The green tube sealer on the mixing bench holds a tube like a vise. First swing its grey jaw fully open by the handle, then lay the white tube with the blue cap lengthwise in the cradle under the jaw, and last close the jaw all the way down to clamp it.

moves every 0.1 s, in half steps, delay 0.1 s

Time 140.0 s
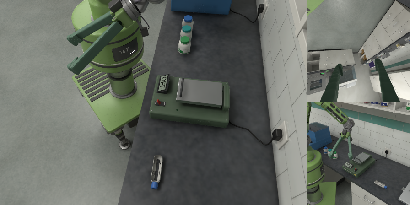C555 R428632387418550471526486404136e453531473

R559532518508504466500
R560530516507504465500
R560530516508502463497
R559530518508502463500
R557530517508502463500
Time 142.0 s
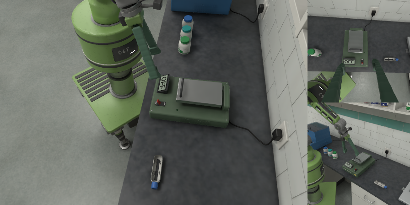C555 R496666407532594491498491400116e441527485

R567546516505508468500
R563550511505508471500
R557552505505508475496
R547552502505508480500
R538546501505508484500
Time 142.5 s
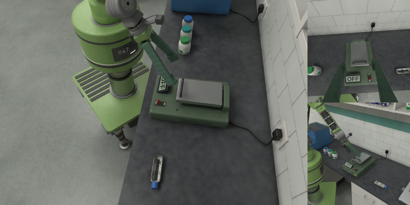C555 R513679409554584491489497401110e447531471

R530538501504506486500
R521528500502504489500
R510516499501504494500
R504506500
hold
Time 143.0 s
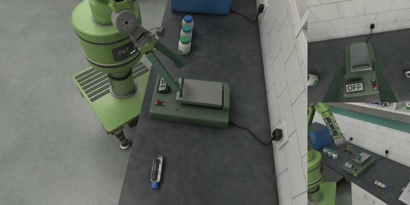C555 R519687409561579490484500401110e452536459

hold
R504520493
R510540487
R513544485
R515538490498500499472
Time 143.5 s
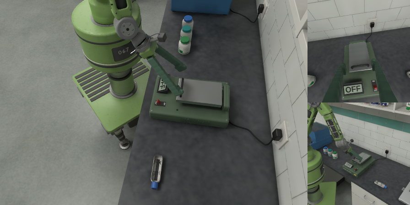C555 R520693407561579491484501401110e454539453

R516530496
R516526496
R511514497
R502504501
hold
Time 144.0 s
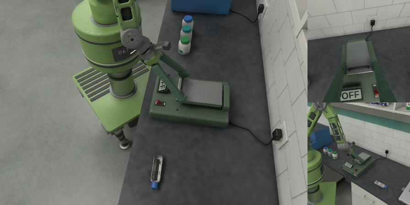C555 R524699406561579490484500401100e459544446

hold
R500500500
hold
hold
R507480500502500504500
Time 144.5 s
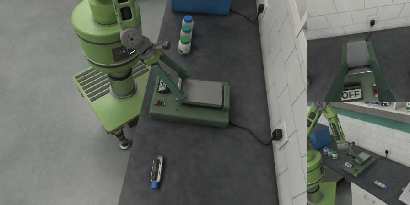C555 R524699406561578490484500401092e459544446

R514458499503500506500
R524436498500500507500
R534426497499500506500
R547422495499500506500
R555426493500500504500
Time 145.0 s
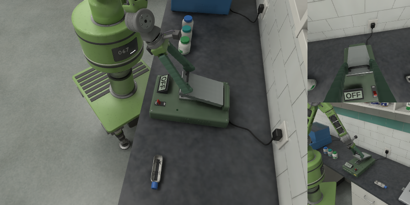C555 R529686405554584492484501401092e458537458

R565432491498500503500
R571438490500500504500
R579448488499500506500
R583456488499500506500
R586466487499500506500
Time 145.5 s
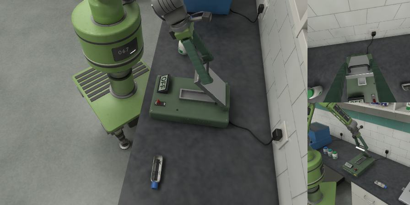C555 R546669402548588493484501401091e460535467

R589476487499500509500
R591486486499500509500
R591494486499500506500
R583504488499500506500
R573510489499500506500
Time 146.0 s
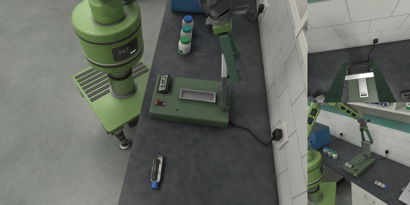C555 R569664398539592495484501401091e474541462

R558512492498500503500
R542512495498500503500
R527510497
R523510497497500501500
R520508498
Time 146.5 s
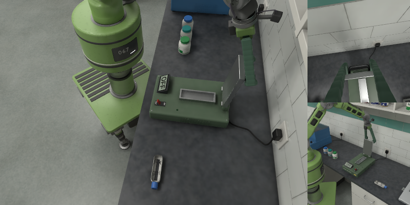C555 R582666396534594495483501401091e485549457

R517508498497500501511
hold
hold
R504504500
hold
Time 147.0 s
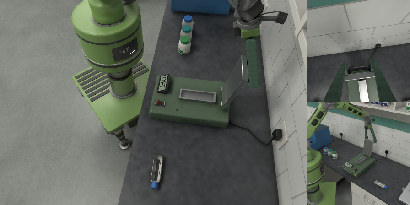C555 R584668396533594495483500401099e488551457

hold
hold
hold
R505476499499500495500
R508452493499502490500
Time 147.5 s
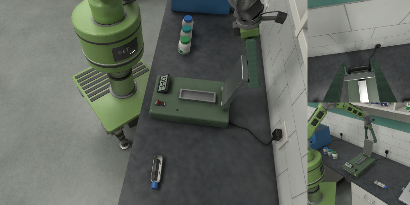C555 R584668396533594494483500401103e488551457

R485442482496510486500
R458446469496518484497
R432462461496524486500
R416484454497530489495
R412506452497532489500
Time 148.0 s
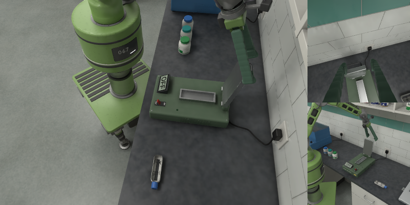C555 R574654388544588485468499405103e476542462

R412518452496532491500
R417532452497532494496
R422544451496534495496
R425550450495534497500
R426552453495534497500
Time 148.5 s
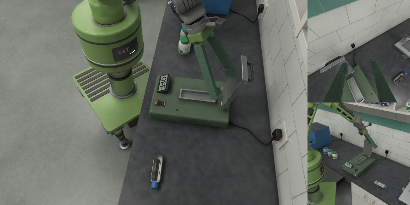C555 R551662375545583468440501420094e465537463

R426554453493534496500
R426556453495534497496
R424556452494534499500
R422556451494536499500
R420558454494536499500
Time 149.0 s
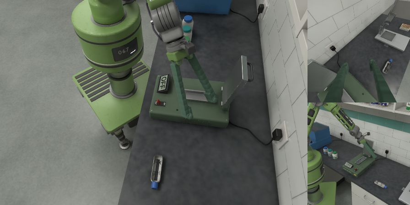C555 R531676361535580451418500443090e465540458

R419560453495536501496
R420558454496536502500
R423554453496536502500
R427552455495536501500
R429554455496538500496
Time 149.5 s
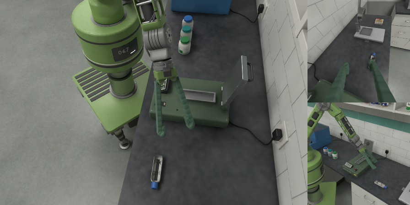C555 R510691348516578439404499474086e468547447

R436558454497536501500
R448560454497534501500
R464556458496530500500
R477550464496526500500
R489540471496518500500
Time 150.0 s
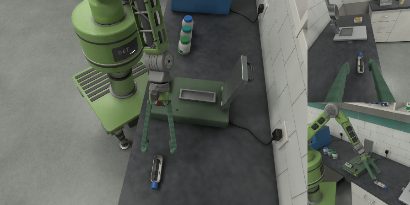C555 R495707336496576435400499505082e473560433

R496530479496512500497
R499514490498506499497
R501504498
R500498500500500500497
hold
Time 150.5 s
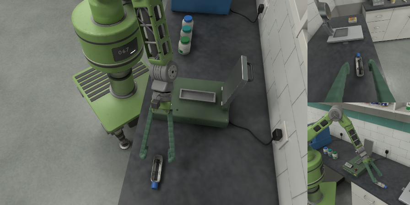C555 R494713332491575434401500513080e477567428

hold
hold
R498516487500500500475
R497532473
R496536470
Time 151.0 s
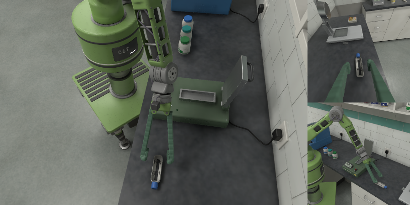C555 R494715330491575434401500513071e477568427

R497532473500500500465
R497528477
R498524480
R500512488
hold
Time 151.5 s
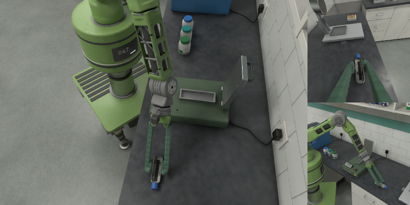C555 R493722323491575435401500514036e478577421

hold
R501482505498496499500
R506456513498490499500
R517440531500480500500
R527436546501472503500
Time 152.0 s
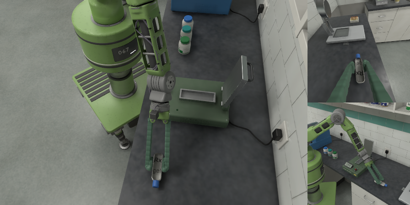C555 R494716325495574433400500508035e476573423

R532440553501466503500
R534442557501464503500
R533450558501464503500
R536458562500464504500
R537468563500464504500
